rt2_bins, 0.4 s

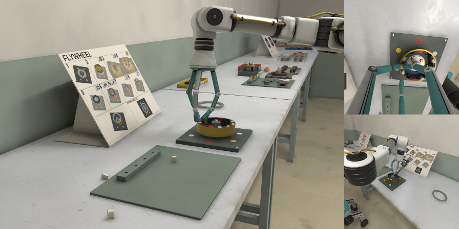R 563 -410 60, -2 14 -99, -91 41 7, 31, tips 0 -10 200, 8 5 200, -40 23 199. Base. Camera 207 598 356, 39 -88 -26, -91 -41 0

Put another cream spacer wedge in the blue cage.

0 128 128 128 128 128 128 207 128 125 128 131 132 128 128 128 128 128 128 128
